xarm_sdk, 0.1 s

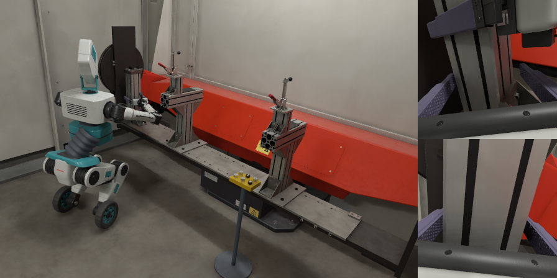R 661 85 223, 53 85 0, 85 -53 0, 128. L 612 50 129, 99 13 1, 13 -99 0, 128. Base. Camera -1540 -1500 1043, 85 33 -41, 39 -92 7
right.set_servo_cartesian([661.3, 85.2, 223.4, -135.4, -89.9, 13.5])
right.set_gripper_position(850)
left.set_servo_cartesian([612.4, 49.5, 129.2, -12.9, -89.6, -159.6])
left.set_gripper_position(850)
base.move(0.0, 0.0, 0.0)

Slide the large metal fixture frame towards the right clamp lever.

right.set_servo_cartesian([691.8, 54.2, 224.3, -65.4, -89.3, -61.0])
left.set_servo_cartesian([614.3, 20.6, 133.1, -26.9, -89.3, -150.4])
base.move(0.0, 0.2, 0.0)
